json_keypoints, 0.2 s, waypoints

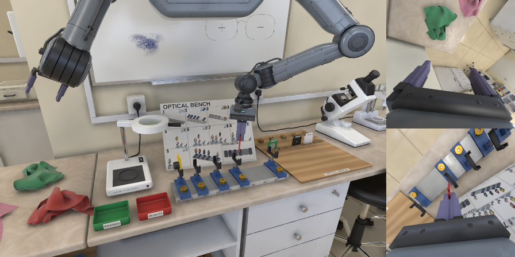R 33 -157 176, -9 6 -99, 38 93 3, 4. L 190 592 351, 0 57 -82, -48 72 50, 94. Base. Camera -766 142 562, 91 -13 -39, -14 -99 -2
{"right": {"points": [43.5, -164.4, 294.9, 28.3, -168.0, 175.3, 37.4, -145.4, 175.9]}, "left": {"points": [190.4, 523.6, 449.8, 163.2, 633.1, 379.6, 217.5, 550.7, 322.5]}, "base": [0.0, 0.0, 0.000]}

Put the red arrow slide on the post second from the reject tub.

{"right": {"points": [25.8, -104.6, 296.0, 13.7, -107.1, 176.2, 18.0, -87.6, 177.0]}, "left": {"points": [190.8, 523.6, 449.9, 163.6, 633.1, 379.6, 217.9, 550.6, 322.7]}, "base": [-0.1, 0.1, 0.000]}
